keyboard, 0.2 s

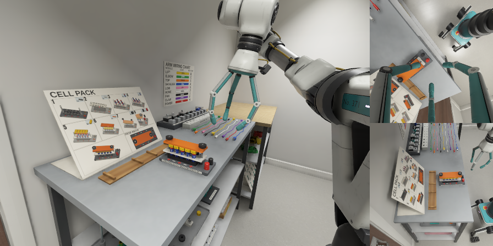R 133 125 490, -15 98 9, -17 6 -98, 70, tips 0 -41 200, 36 21 200, -35 21 200. Base. Camera 325, 1 27 96, 100 -5 0

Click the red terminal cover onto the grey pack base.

> d2 r8 s2
